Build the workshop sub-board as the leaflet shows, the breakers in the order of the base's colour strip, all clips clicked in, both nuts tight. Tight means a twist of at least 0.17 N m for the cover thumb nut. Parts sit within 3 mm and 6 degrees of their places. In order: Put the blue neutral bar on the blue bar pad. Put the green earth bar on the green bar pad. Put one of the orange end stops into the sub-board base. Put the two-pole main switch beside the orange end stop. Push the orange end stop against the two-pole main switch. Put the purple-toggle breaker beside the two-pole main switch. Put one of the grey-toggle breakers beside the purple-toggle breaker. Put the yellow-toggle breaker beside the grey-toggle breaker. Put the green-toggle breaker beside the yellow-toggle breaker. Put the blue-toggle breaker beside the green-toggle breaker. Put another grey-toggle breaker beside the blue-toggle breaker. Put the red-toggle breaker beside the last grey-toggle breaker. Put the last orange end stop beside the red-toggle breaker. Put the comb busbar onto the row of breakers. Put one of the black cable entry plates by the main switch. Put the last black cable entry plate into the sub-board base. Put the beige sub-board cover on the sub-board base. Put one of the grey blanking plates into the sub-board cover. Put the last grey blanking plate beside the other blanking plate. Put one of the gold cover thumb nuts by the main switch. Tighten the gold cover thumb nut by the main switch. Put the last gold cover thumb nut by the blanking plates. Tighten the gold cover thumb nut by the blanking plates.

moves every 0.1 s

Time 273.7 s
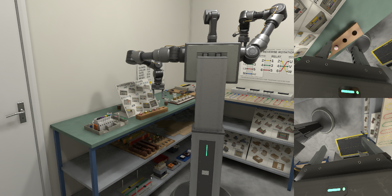C514 R696526723500600500563500578110e733455672 L522624731500600500599500487065e470533721

B569498462
L502500501 B571498462
B574497459
B576497458
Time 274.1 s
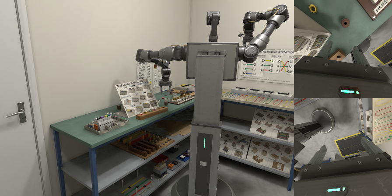C514 R715526743500600500572500569110e745455686 L544624772500600500597500474065e489533765

B577497458
B576497459
B576497459
B575497460
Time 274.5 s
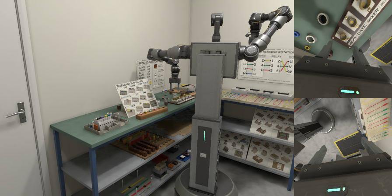C514 R737526760500600499580500560110e759455700 L570625810500600499593500463065e515533809

B575497460
B572497460
B570497463
B566497465
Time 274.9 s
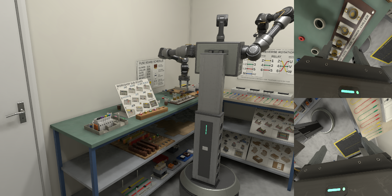C514 R759526773500600500586500550110e774455711 L599624842500600500588500452065e544533848

L500499499 B562498468
B557498470
B553498472
B547498474
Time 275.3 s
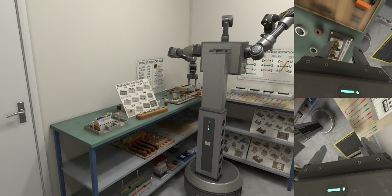C514 R778526782500600500591500542110e787455719 L625624866500600500583500444065e571533876

B542499479
B536499482
R498499499 L498500499 B529499485
B522499488
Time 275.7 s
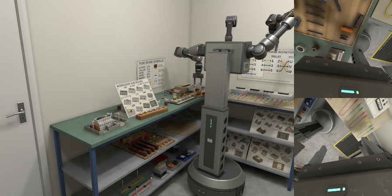C514 R790526787500600500593501537110e795455723 L643624879499600499580500440065e588533893

B515499493
L498499498 B508499495
hold
hold
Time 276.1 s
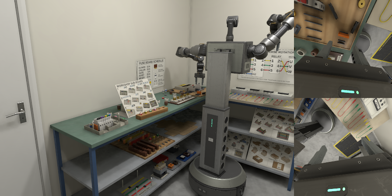C514 R793526789500600500593501536110e797455725 L646624882500600500579500439065e593533897

hold
hold
hold
hold
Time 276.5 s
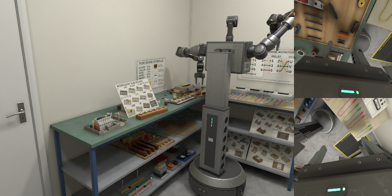C514 R793526788500600500593500536110e797455725 L646624882500600500579500439065e593533897

hold
hold
hold
L500500508 B500500500
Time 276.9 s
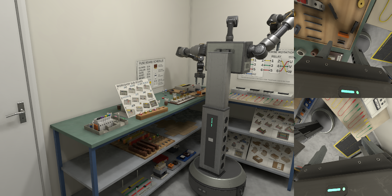C514 R793526788500600500594500535110e797455724 L647624882500600500579500438065e593533897

L501500519
L502500535
L502500546
L501500553
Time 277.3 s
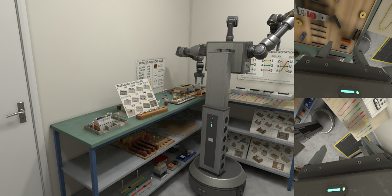C514 R793526788500600500594500535110e797455724 L647624894500600499579500438065e592532896

L502499555
L502499555501501500500
L502500556
L502500555
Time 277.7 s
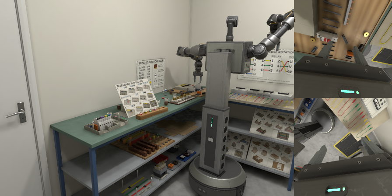C514 R793526788500600500594500535110e797455724 L648624916500600500578500438065e596531898

L502500555
L503500555e526498511
L503500555
L502499551501501500500
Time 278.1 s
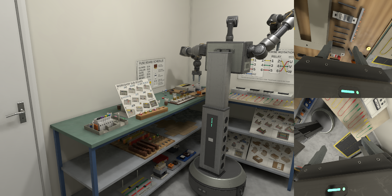C514 R793526788500600500594500535110e797455724 L649624937500600499578500438065e606531903

L502499545
L501500533
L501500521
L500500509
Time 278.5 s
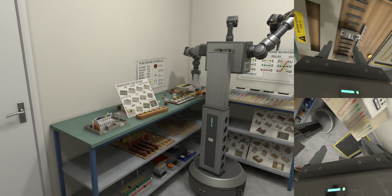C514 R793526788500600500594500535110e797455724 L649624951500600500578500437065e617532906

hold
hold
hold
L500500500
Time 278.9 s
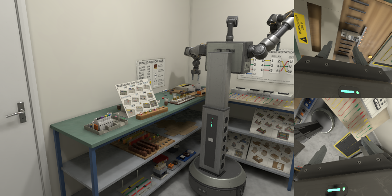C514 R793526788500600500594500535110e797455725 L650624952500600500578500437065e617532906

hold
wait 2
L506503499
L513507499
L521513498500501500500
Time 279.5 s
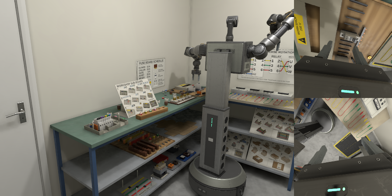C514 R793526788500600500594500535110e797455725 L652625952500600500578500437065e619533906

L525516498500502500500
L519515498
L509512499
L501507499
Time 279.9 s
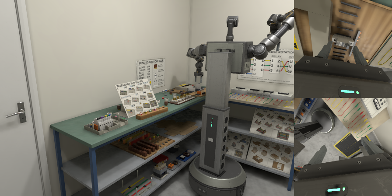C514 R793526788500600500594500535110e797455725 L659631951500600500577500436065e625536907

hold
L499500500
hold
hold
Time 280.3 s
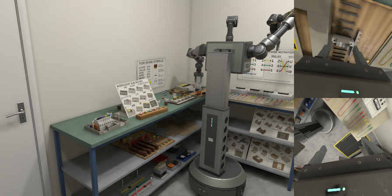C514 R793526788500600500594500535110e797455725 L658632951500600500577500436065e626537907

hold
hold
hold
L500505499
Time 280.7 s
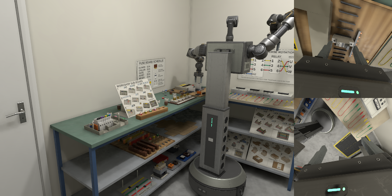C514 R793526788500600500594500535110e797455725 L659632951500600500577500436065e626537907

L500510499
L501515499
L501516500
L501515500
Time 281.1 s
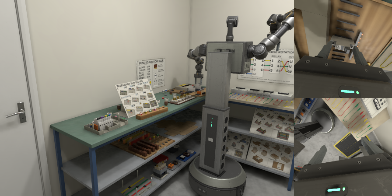C514 R793526788500600500594500535110e797455724 L659638951500600500577500436065e627540907

L500511500
hold
hold
hold
L500500500500500500460
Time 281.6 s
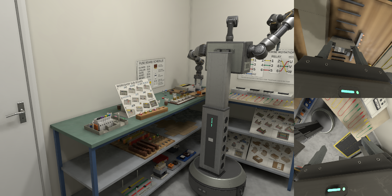C514 R793526788500600500594500535110e797455725 L659640951500600500577500436065e628542907

L500500500500500500460
L500500500500500500460
L500500500500500500460
L500500500500500500460
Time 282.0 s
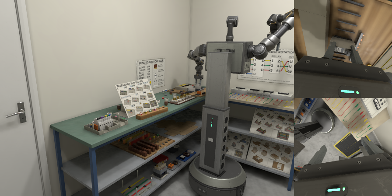C514 R793526788500600500594500535110e797455725 L659640951500600500577500436044e628542907

L500500500500500500490
L500500500500500500490
L500500500500500500490
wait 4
L500492500
L500483500
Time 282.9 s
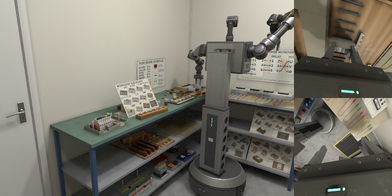C514 R793526788500600500594500535110e797455725 L659639951500600500577500436044e628541907

L500470500
L500460499
L500450499
L501447498500502500500e489466501
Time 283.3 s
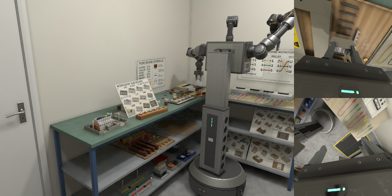C514 R793526788500600500594500535110e797455725 L659625951500600500577500436044e623533907

Re500500501 L505454490500510500500e491463500
L511465480500519500500e491464498
L516480469500529501500e492475498
L518492463499535500500e494485498
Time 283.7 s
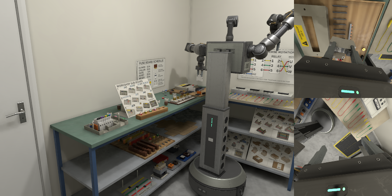C514 R793526788500600500594500535110e797454725 L662610945500600501560501420044e619520907

L520499459499539500500e495494499
L520500460499539500500e498496500
L521500460500539500500e502496500
L521500460500539500500
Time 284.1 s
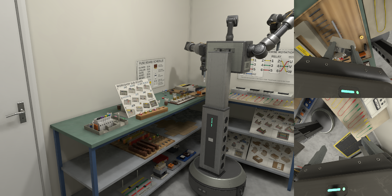C514 R793526788500600500594500535110e798454725 L670610929500600501511501401044e619518907

L520499461499538500500
L519498462499537500500
L516500467499532500500
L514500473500526500500
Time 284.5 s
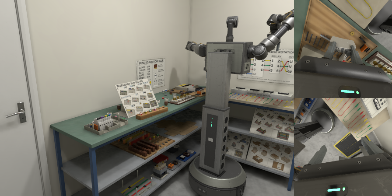C514 R793526788500600500594500535110e797455725 L677610914500600500462500408044e622517907

L509500482500517500500
L506500489500511500500
L502500495499505500500
L501499498
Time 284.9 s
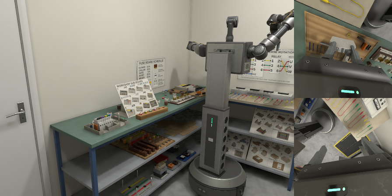C514 R793526788500600500594500535110e797455724 L680610909500600500446500416044e625517907

hold
hold
B499500501
B495500502
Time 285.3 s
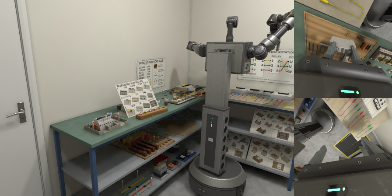C514 R793526788500600500594500535110e797455724 L680610909500600500446500416044e625517907

B490500505
B485500507
B480500510
B474500512
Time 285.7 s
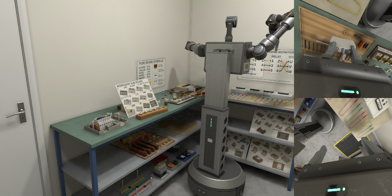C514 R789526786500600500593501537110e794455723 L674610905500600499448499415044e618517902

B468500515
B464499517
B459499520
L498499499 B455499521
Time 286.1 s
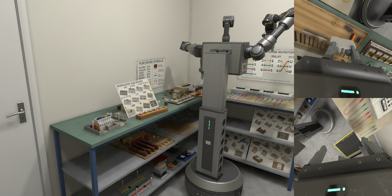C514 R777526781500600500591500542110e786455718 L656610894500600500452500412044e601517888

B450499523
B446499526
B442499528
R499499499 B439498530
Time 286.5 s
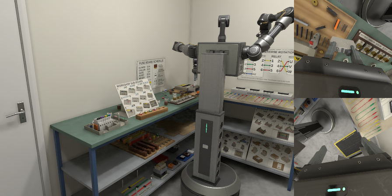C514 R763526774500600499588501547110e773455710 L635610879500600499458500409044e577517866

B436498532
B433498532
B430498532
R500500498 B428498535
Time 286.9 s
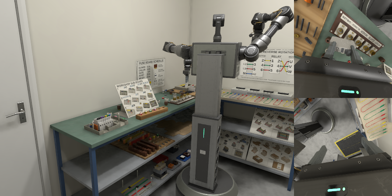C514 R740526760500600499583500556110e759455699 L602611850500600499467500405044e549517836

B426497536
B423497538
B422497537
B422497536
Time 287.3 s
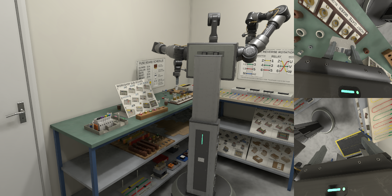C514 R719526743500600500576500565110e744455685 L572610818500600500478500402044e521517798

B421497538
B422497538
B421497537
B422497537
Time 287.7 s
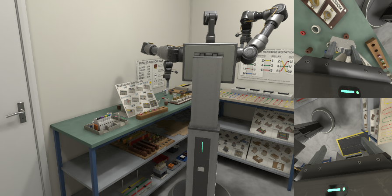C514 R699526723500600500568500573110e731455668 L545610782500600500489500401044e496517756

B423497536
B425497535
B427497535
B428498534
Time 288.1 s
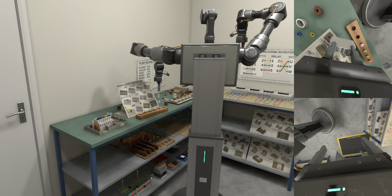C514 R682526702500600500560500580110e720455651 L522610744500600500499500400044e476517713

B431498532
B434498531
B437498532
B440498529
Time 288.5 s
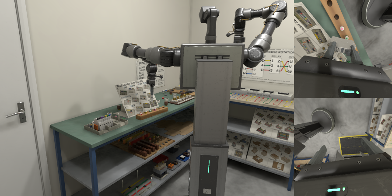C514 R669526682500600500553500585110e711455634 L506610709500600500509500400044e463517674

B444498527
B448498524
B452499522
B456499519
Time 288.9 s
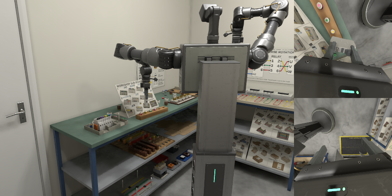C514 R660526665500600500546500589110e706455621 L496610680500600500516500401044e456517642

B462499517
R502501502 L501500502 B466499516
B472499512
B477500509
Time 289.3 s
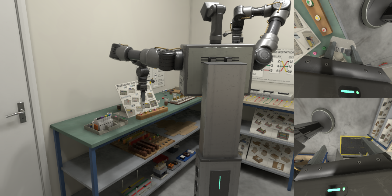C514 R655526654500600500541500591110e703455612 L490610660500600500521500402044e452517621

B482500507
L501500501 B487500506
B493500505
hold
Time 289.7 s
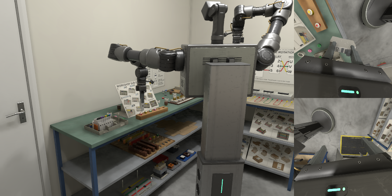C514 R654526649500600500540500592110e702455608 L489610653500600500522500403044e451517613

hold
hold
R500500500
hold
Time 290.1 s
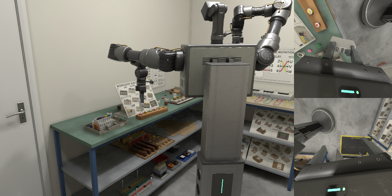C514 R654526650500600499540500592110e702455608 L489610653500600500523500403044e451517613

hold
hold
hold
hold
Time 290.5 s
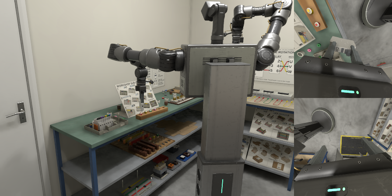C514 R654526649500600500540500592110e702455608 L488610653500600500523500403044e451517612

L492500500500497500500
L482499500500494500500
L466499499500490500500
L453500500500486500500
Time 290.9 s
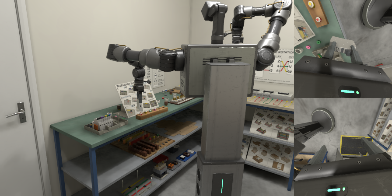C514 R654526649500600500540500592110e702455608 L482610653500600500530499404044e448517609

L444500500500483500500
L443500501500483500500
L443500501501483501500
L443500500500482501500
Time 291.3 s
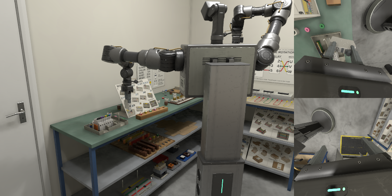C514 R653526649500600500540500592110e702455608 L460611653501600500551499414044e443519600

L444499500500482501500e495500490
L444499500500482501500e497499494
L448499500501484501500e499499497
L455500500500487501500
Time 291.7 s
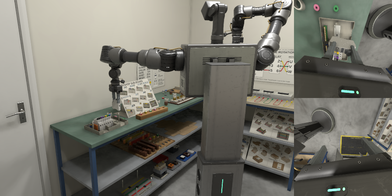C514 R654526649500600500540500592110e702455608 L438611653501600500570500428044e442520597

L467499501500490501500
L480499501500494501500
L491500500500497500500
L498499500500499500500
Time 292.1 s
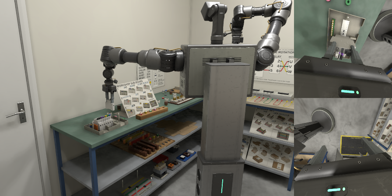C514 R654526649500600500540500592110e702455608 L428611654500600500576500436044e442520598

hold
L501499500
hold
hold
L501506500
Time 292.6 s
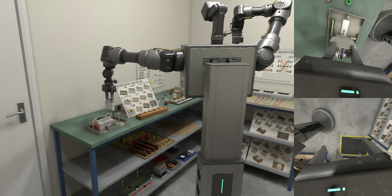C514 R654526649500600500540500592110e702455608 L428611654500600500577500436044e442520598

L502513500
L502526500
L502535500
L501541499
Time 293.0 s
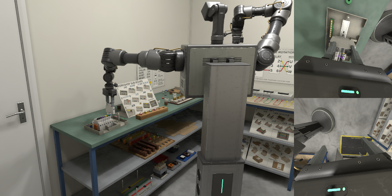C514 R654526649500600500540500592110e702455608 L429620654500600500577500436044e443524600

L501538500
L500531500
L500524500
L500517499
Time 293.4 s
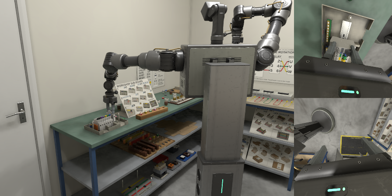C514 R654526649500600500540500592110e702455608 L429632654500600500577500436044e445531603

L500512499
L501506500
hold
hold
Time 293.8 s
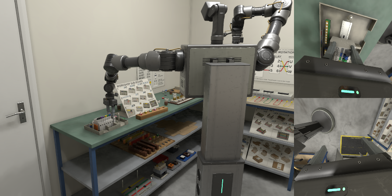C514 R654526649500600500540500592110e702455608 L429636654500600500577500436044e445533604

hold
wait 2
L498501497
L497503495
L497506494
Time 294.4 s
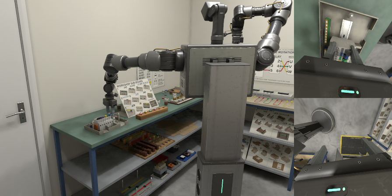C514 R654526649500600500540500592110e702455608 L428637653500600500577500436044e445534604

L498508496
L499511497
L500513499
L500513500
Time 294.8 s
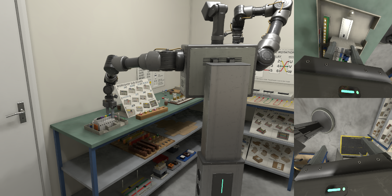C514 R654526649500600500540500592110e702455608 L428640652500600500577500436044e445535604

L500516500
L500517500
hold
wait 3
L499511499
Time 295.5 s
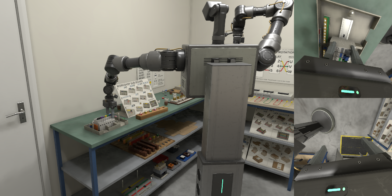C514 R655526648500600500540500592110e702455608 L428640652500600500577500436044e446536605

L500506499
L500502499
L500498500
L500497500
